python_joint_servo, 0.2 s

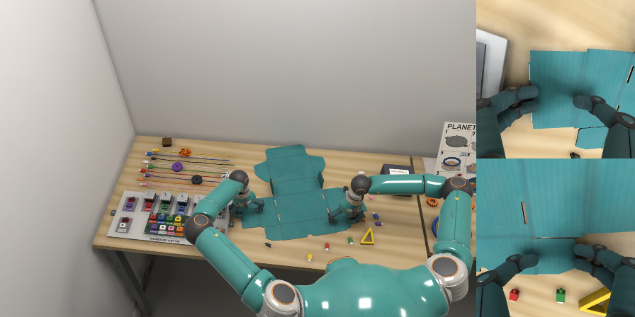R joints 91 58 -83 107 -91 69 -21, 447 -124 7, -1 13 -99, -1 -99 -13, 48, tips 0 -32 130, 12 33 132, -12 33 132. L joints 93 61 -89 81 -77 67 -53, 550 236 7, 0 -14 -99, 0 -99 14, 46, tips 0 32 129, 12 -31 131, -12 -31 131. Torso joints 459. Base. Camera -347 367 1406, 65 -7 -76, -15 -99 -3
right.servo_j([1.584, 1.004, -1.450, 1.870, -1.586, 1.208, -0.361])
right.gripper.move(0.048)
right.move_thumb(0.000, -0.032, 0.130)
right.move_index(0.012, 0.033, 0.132)
right.move_middle(-0.012, 0.033, 0.132)
left.servo_j([1.620, 1.066, -1.547, 1.422, -1.343, 1.172, -0.931])
left.gripper.move(0.046)
left.move_thumb(0.000, 0.032, 0.129)
left.move_index(0.012, -0.031, 0.131)
left.move_middle(-0.012, -0.031, 0.131)
torso.move(0.459)
base.move(0.000, 0.000, 0.000)

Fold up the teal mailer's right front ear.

right.servo_j([1.594, 1.007, -1.441, 1.875, -1.573, 1.215, -0.360])
right.gripper.move(0.045)
right.move_index(0.012, 0.030, 0.132)
right.move_middle(-0.012, 0.030, 0.131)
left.servo_j([1.612, 1.064, -1.545, 1.418, -1.338, 1.166, -0.941])
left.gripper.move(0.047)
left.move_thumb(0.000, 0.032, 0.130)
left.move_index(0.012, -0.031, 0.132)
left.move_middle(-0.012, -0.033, 0.132)
